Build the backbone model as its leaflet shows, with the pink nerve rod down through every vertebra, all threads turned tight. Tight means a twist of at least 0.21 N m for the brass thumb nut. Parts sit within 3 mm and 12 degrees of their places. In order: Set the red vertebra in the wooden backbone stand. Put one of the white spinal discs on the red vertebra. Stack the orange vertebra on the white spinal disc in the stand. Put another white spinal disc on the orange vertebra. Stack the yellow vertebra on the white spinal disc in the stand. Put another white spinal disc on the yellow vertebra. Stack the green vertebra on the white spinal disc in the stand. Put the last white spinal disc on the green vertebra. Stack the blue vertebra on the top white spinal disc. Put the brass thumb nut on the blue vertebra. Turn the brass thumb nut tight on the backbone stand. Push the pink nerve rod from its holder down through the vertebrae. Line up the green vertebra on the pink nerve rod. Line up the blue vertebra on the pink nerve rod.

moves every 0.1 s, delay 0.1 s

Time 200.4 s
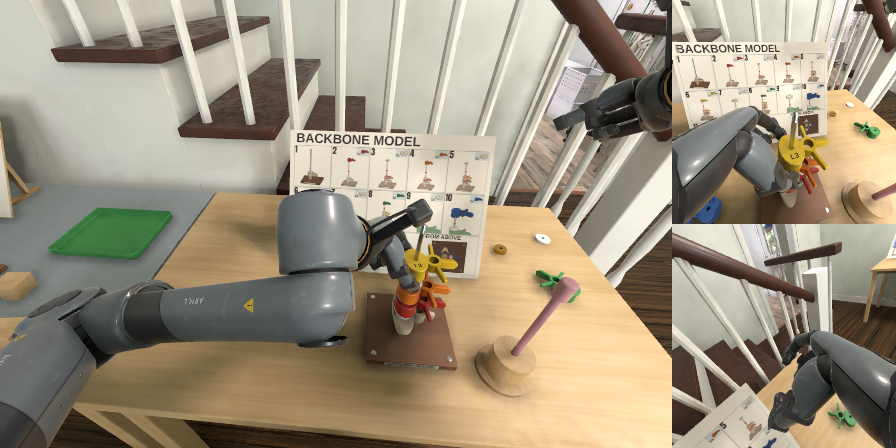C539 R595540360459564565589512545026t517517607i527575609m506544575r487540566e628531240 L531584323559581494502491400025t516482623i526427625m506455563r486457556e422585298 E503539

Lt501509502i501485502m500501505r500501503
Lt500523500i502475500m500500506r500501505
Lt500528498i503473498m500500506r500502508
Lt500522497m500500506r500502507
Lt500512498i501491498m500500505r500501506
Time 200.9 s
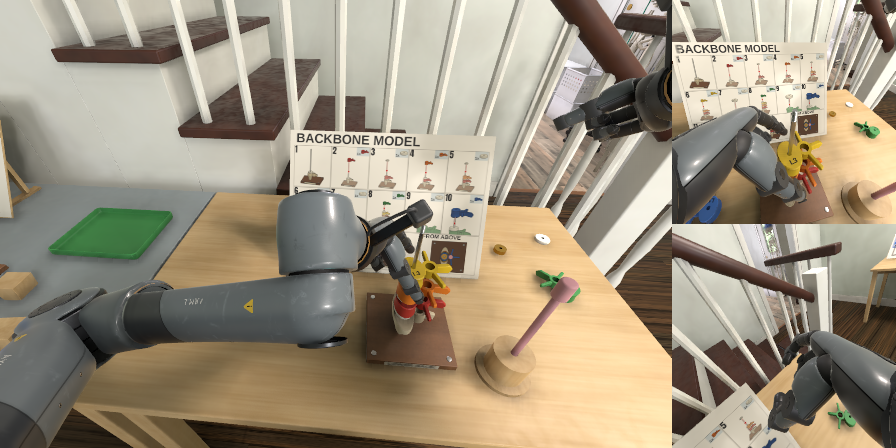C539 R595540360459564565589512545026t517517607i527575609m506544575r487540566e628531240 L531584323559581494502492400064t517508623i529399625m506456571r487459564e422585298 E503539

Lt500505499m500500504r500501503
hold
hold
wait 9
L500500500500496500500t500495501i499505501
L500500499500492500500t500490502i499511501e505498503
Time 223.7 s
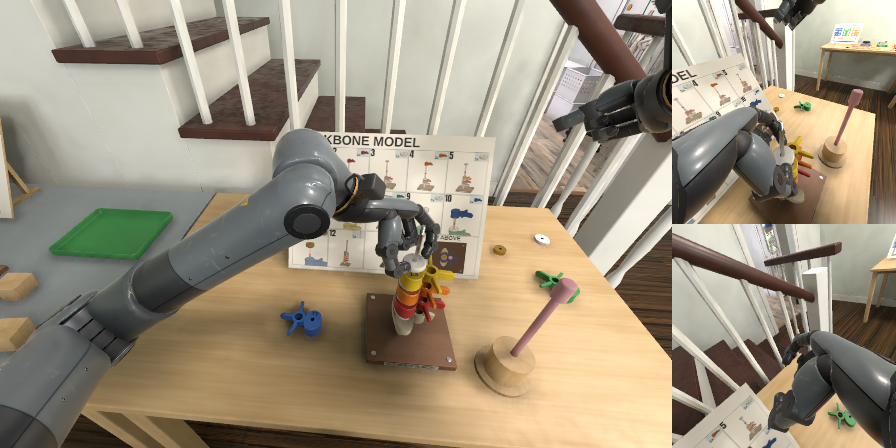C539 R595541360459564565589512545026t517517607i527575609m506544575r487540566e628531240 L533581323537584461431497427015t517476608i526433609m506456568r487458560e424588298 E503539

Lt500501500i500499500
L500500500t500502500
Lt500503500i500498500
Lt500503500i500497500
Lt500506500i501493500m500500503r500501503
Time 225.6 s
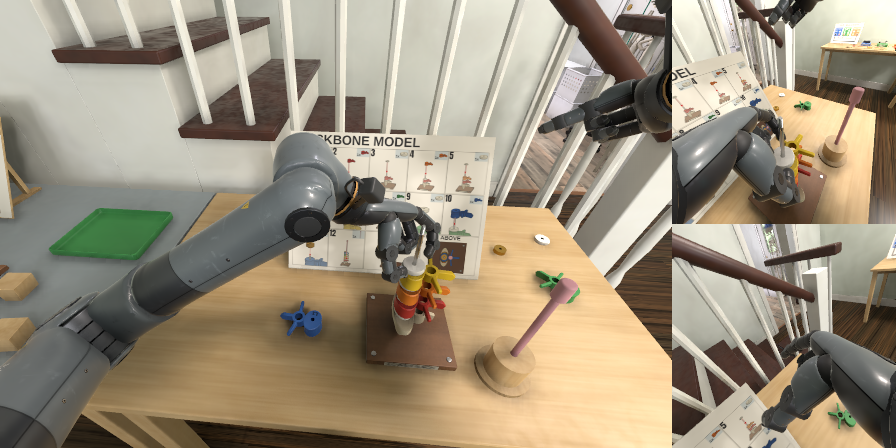C539 R595541360459564565589511545064t517492623i529601625m506544575r487540566e628531240 L533582323537584461431497427026t517483608i527424610m506456575r487459566e424588297 E503539

hold
hold
hold
hold
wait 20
R501506499498501499500t500512502i499495501 L497494503499500501500
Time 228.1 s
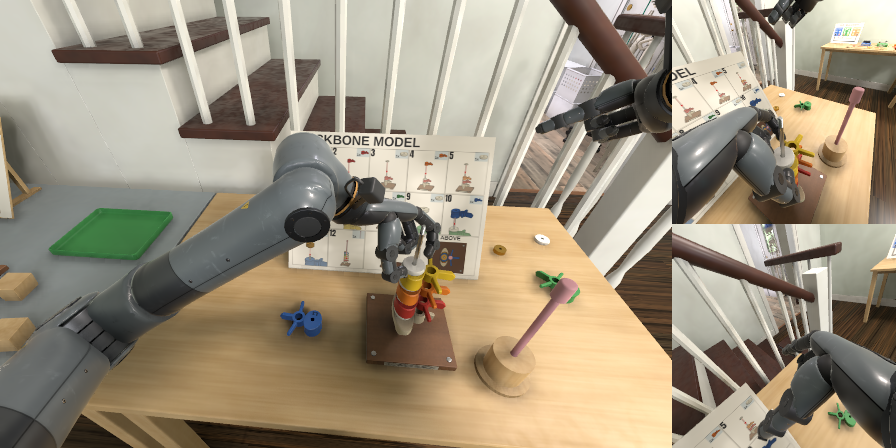C539 R595541360459564565589511545071t516487622i529605624m506544575r487540566e628531240 L533582323537584461431497427026t517483608i527424610m506456575r487459566e424588297 E503539

R502515497496501498500i499490501 L493488508498500502500
R503526496494501496500i499489501 L489482514498500502500
R505534494491501494500t500507500i499490500 L483478519498499502500
R507542492489502494500t500505500i499495500 L473478522499496501500
R509547489489502493500t500501500i500499500 L464481523499491499500
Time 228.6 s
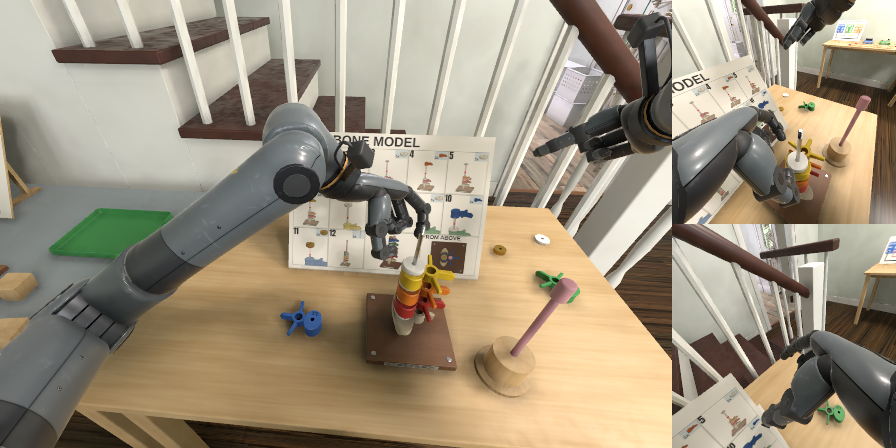C539 R598554358465574558590510541051t517501623i528592625m506544575r487540566e628533240 L526573330535584459433492427026t517483608i527424610m506456575r487459566e422581300 E503539

R513546486490502493500t500507500i499495500m500500499r500500499 L458488518499486498500
R518544483491502495500t500501500i500498500m500500501r500500501 L456495512499483497500
R522542479492501496500 L457498509499482497500
R525539477494501497500i500501500m500500501r500500501 L459498509499482497500
R527538477494501497500 L459498509499482498500
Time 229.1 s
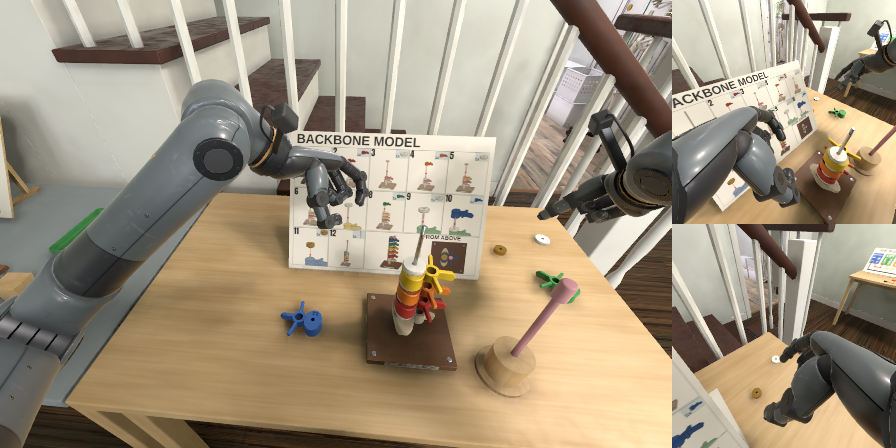C539 R608579348475586545593508537046t517504623i527589625m506544575r487540567e628530233 L504568338550581470457494410026t517483608i527424610m506456575r487459566e406584289 E503539

R527538477495501497500 L459499509499482498500
R526538477495501497500 L459499509499482497500
R526536477495501497500 L460499509499482497500
R524533479495501498500 L460499509499482497500
R520528483496501498500 L460499509499481497500
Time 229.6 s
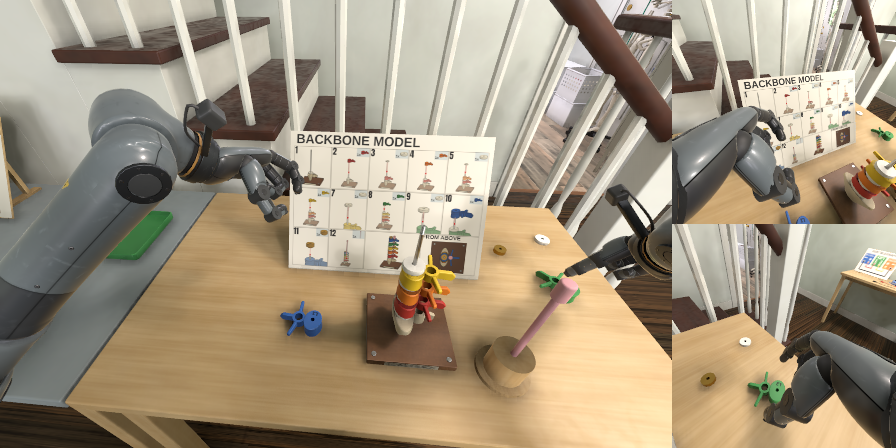C539 R623600336481591537594506535047t517503623i527589625m506544575r487540567e626526227 L481567344562577489490494401026t517483608i527424610m506456575r487459566e395586274 E503539

R514520488 L460499509499481498500
R509512492498500499500 L460499509499482498500
R505506496 L459499509499482497500
R502503499 L460500509499482497500
L462503509500482497500
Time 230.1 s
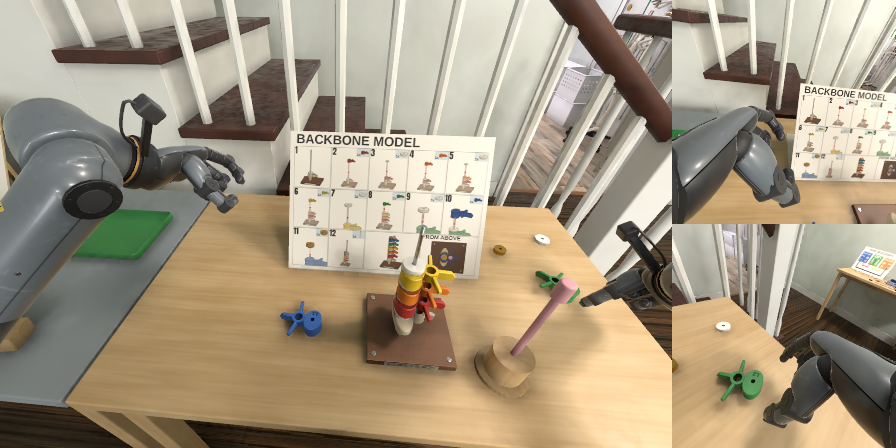C539 R629609331482593533594506534047t517503623i527589625m506544575r487540567e626526227 L458567350567573511526492404026t517483608i527424610m506456575r487459566e389588263 E503539

L465506510500481497500
L468509510500481498500
L470512510501482498500
L472515509502482498500
L474517509501481497500
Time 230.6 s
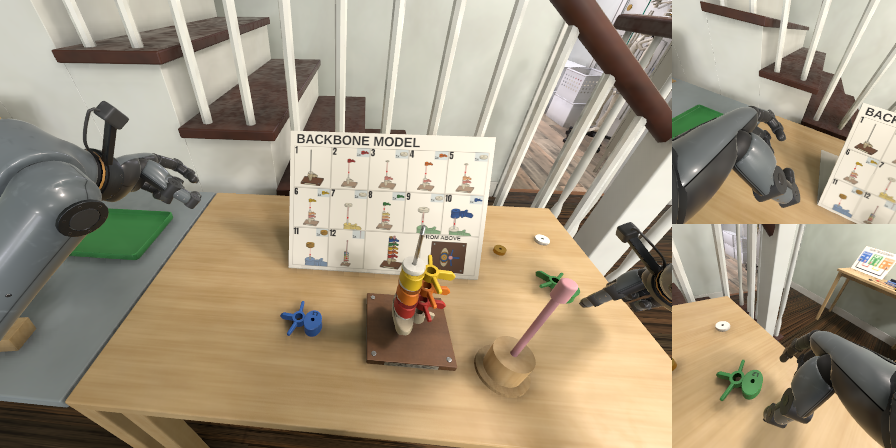C539 R629609331482593533594506534047t517503623i527589625m506544575r487540567e626526227 L439571356562570535557490418026t517483608i527424610m506456575r487459566e389593254 E503539

L477519510501481497500
L478520510502481498500
L479520509502481498500
L480519509502482498500
L483516508502486498500
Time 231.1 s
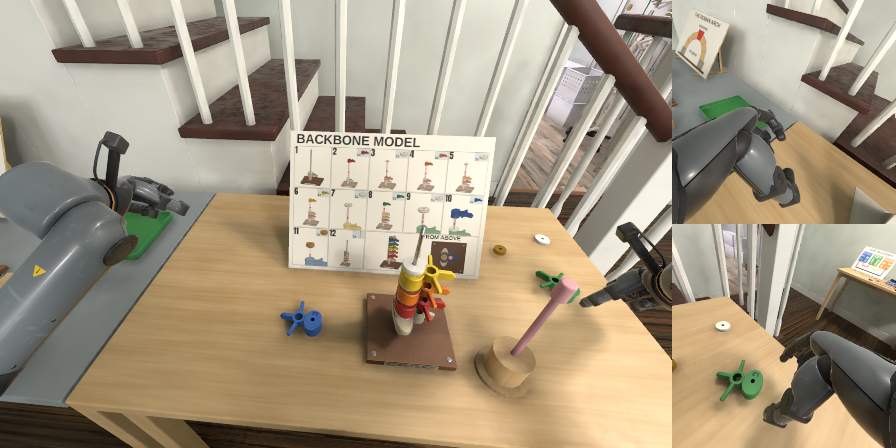C539 R629609331482593533594506534047t517503623i527589625m506544575r487540567e626526227 L426582362549566558582489444026t517483608i527424610m506456575r487459566e391598250 E503539

L489511506501490499500e501503499
L494506503
hold
hold
hold
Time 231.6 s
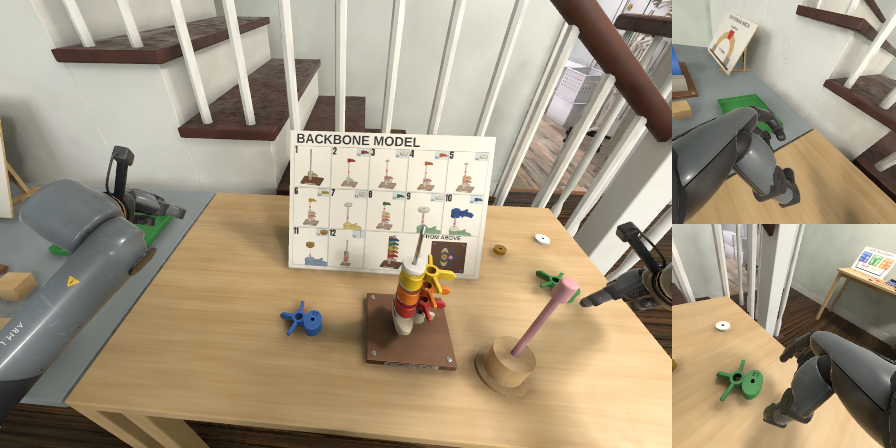C539 R629609331482593533594506534047t517503623i527589625m506544575r487540567e626526227 L421586364542564564588488454026t517483608i527424610m506456575r487459566e392599250 E503539

R497503506500501500500t500505500i499496500
R494508512
R491512517500501500500i499496500
R490513517t500499500i500499500
R493512512500501499500t501504500i500495500m500500499r500500499
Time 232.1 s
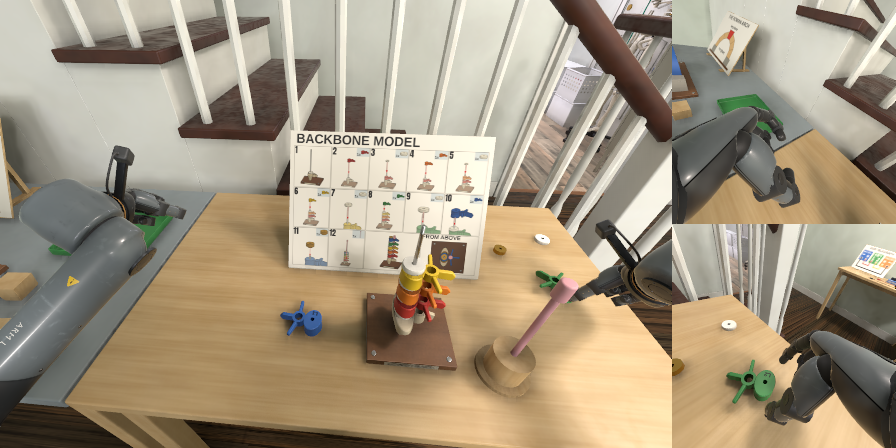C539 R625613337483593533594506533040t517508623i527585625m506544575r487540567e629533233 L421586364542564564588488454026t517483608i527424610m506456575r487459566e392599250 E503539

R496511507t500501500i500498500
R498511504t500503500i500497500
R499511501t500509500i499491499m500500497r500500498
Rt500501500i500501500m500500501r500500501
R500501500t500499500i500502500m500500501r500500501
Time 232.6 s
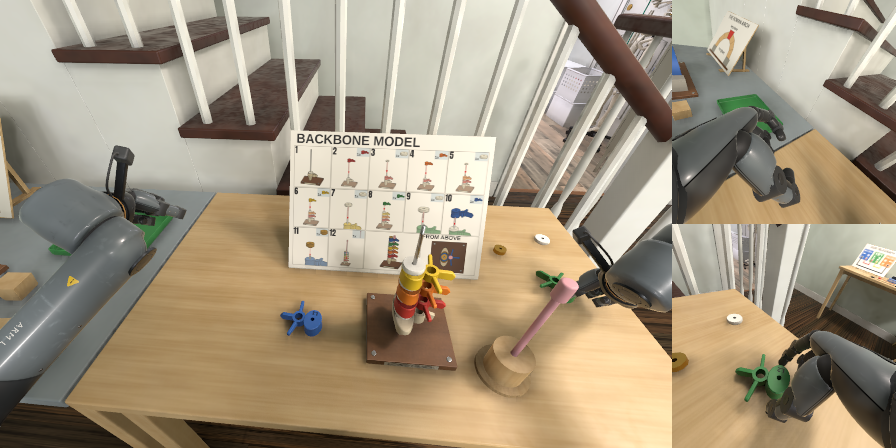C539 R624619340484593533595505532030t517514624i526577625m506544573r487540565e630538237 L421586364542564564588488454026t517483608i527424610m506456575r487459566e392599250 E503539

R500500500
Rt500503500i500495500
Ri500495500
hold
Rt500504500i500495500
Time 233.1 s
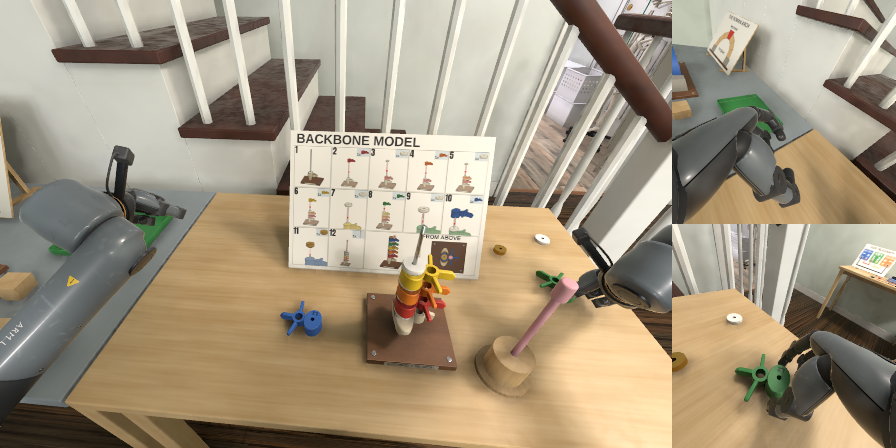C539 R624619340484593533595505532030t517514624i526577625m506544575r487540567e630538237 L421586364542564564588488454026t517483608i527424610m506456575r487459566e392599250 E503539

Rt500503500i500495500
Rt500503500i500495500
Rt500499500i500499500
Rt500505500i499494499m500500499r500500499
Rt501511498i499489497m500500497r500500497
Rt501517497i499485496
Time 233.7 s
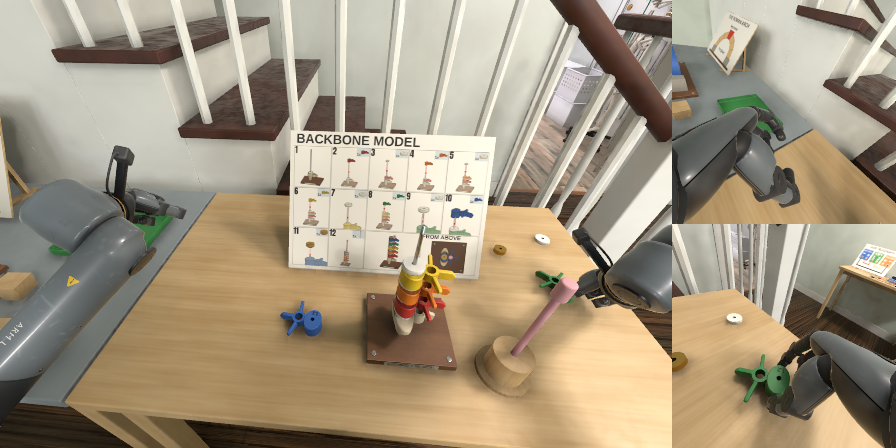C539 R624619340484593533595505532025t517517624i526572625m506544574r487540566e630538237 L421586364542564564588488454026t517483608i527424610m506456575r487459566e392599250 E503539

Rm500500497r500500497
Rt502517497i499485496m500500497r500500497
Ri499485497m500500497r500500497
Rt503513498i499487497m500500497r500500497
Rt503508499i499492499m500500497r500500497
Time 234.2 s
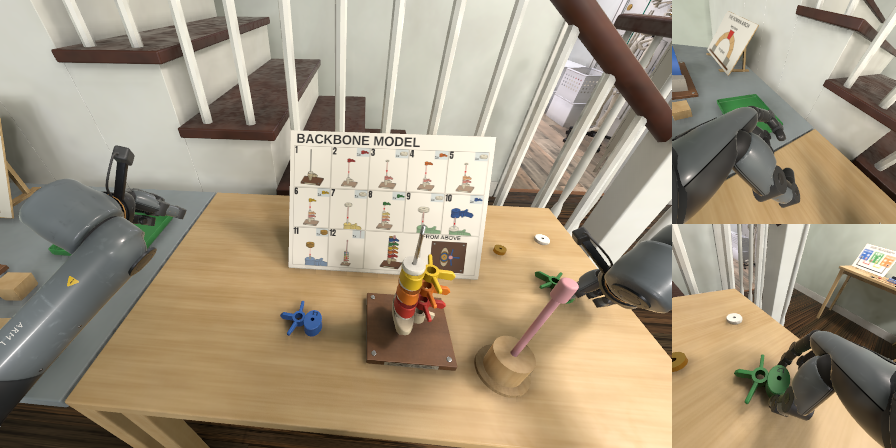C539 R624619340484593533595505532023t515518623i526572625m506544569r487540561e630538237 L421586364542564564588488454026t517483608i527424610m506456575r487459566e392599250 E503539

R500497500t503506500i499493499m500500497
R500493500m500500497r500501498
R500489500m500500497
R500486500t501508499m500501498
R501481500r500501499
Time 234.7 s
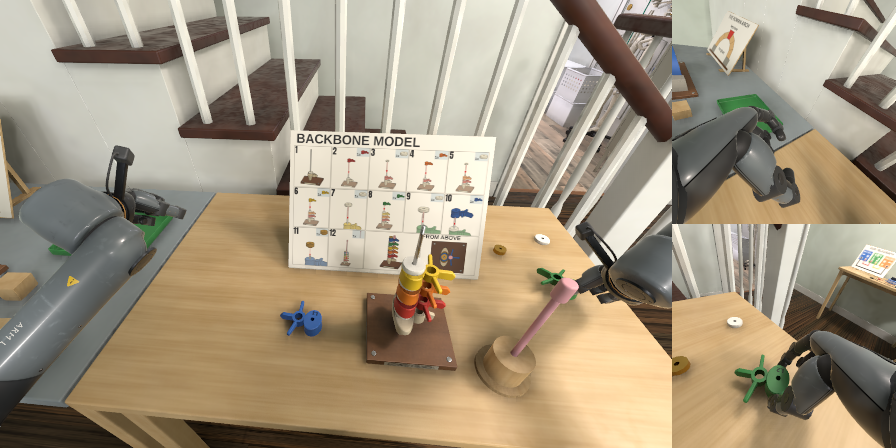C539 R624614340484593533595505532025t517517624i526572625m506544565r487541558e630536235 L421586364542564564588488454026t517483608i527424610m506456575r487459566e392599250 E503539

R502474500500501500500
R505468499500503500500
R509465497500506500500
R513463493500509500500
R516461488500511500500
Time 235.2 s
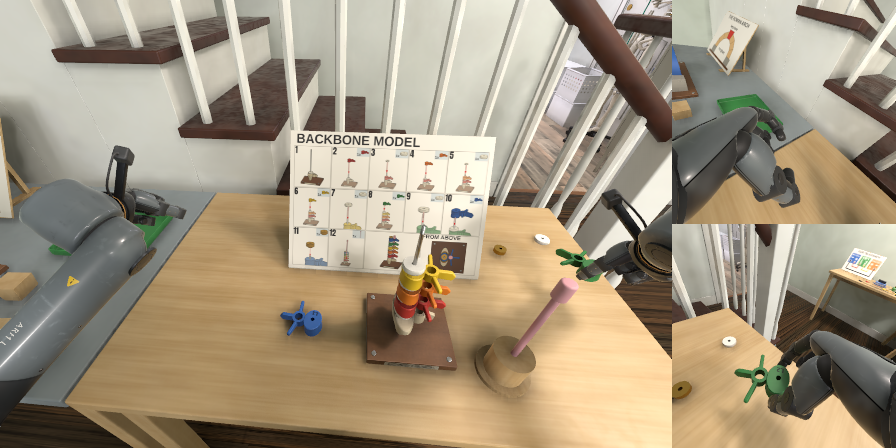C539 R628597338487593535597505523025t516517624i526572625m506545564r487542557e628529230 L421586364542564564588488454026t517483608i527424610m506456575r487459566e392599250 E503539

R516465485500511500500
R513471485500509500500i499492498r500501500e495490485
R510478488500507500500t502509499i499491498r500501499
R507485492500505500500t502511499i499490498m500500499
R505492495499503500500t502512498i499489498
